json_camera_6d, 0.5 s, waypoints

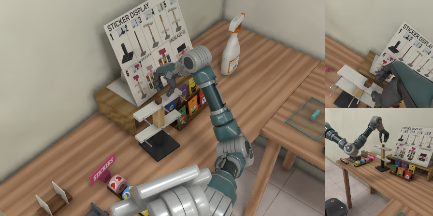R 7 -63 1294, -8 71 70, -69 -55 48, 27, tips 15 26 124, 24 68 125, 6 68 125, -10 40 66, -21 39 59. Base. Camera 1209, -1 -70 -72
{"arm": {"position": [0.007, -0.063, 1.294], "rotation": [-0.719, 0.447, -0.533, -0.691, -0.545, 0.475], "gripper": 0.027, "thumb": [0.015, 0.026, 0.124], "index": [0.024, 0.068, 0.125], "middle": [0.006, 0.068, 0.125], "ring": [-0.010, 0.040, 0.066], "little": [-0.021, 0.039, 0.059]}, "base": [0.000, 0.000, 0.000]}

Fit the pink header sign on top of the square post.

{"arm": {"position": [-0.093, 0.013, 1.262], "rotation": [-0.658, 0.519, -0.546, -0.751, -0.502, 0.429], "gripper": 0.031, "thumb": [0.015, 0.024, 0.124], "index": [0.023, 0.070, 0.125], "middle": [0.006, 0.070, 0.125], "ring": [-0.010, 0.040, 0.066], "little": [-0.021, 0.039, 0.060]}, "base": [0.000, 0.000, 0.000]}
